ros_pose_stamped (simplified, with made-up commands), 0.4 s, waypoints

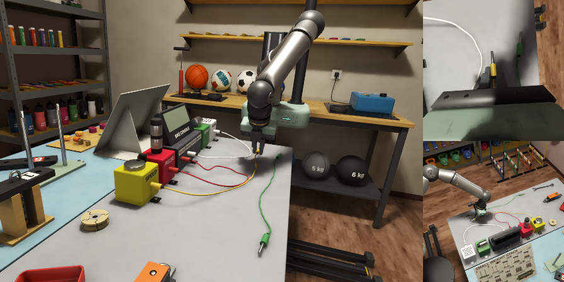R 525 37 37, -41 2 -91, 5 100 0, 12. Base. Camera 1398 118 347, -91 -26 -32, -29 95 5
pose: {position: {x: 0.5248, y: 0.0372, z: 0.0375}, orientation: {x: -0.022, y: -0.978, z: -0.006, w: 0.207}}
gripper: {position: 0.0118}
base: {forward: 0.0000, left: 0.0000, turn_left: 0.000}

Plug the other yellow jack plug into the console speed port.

pose: {position: {x: 0.5450, y: 0.0130, z: 0.0686}, orientation: {x: 0.153, y: -0.966, z: 0.030, w: 0.205}}
gripper: {position: 0.0000}
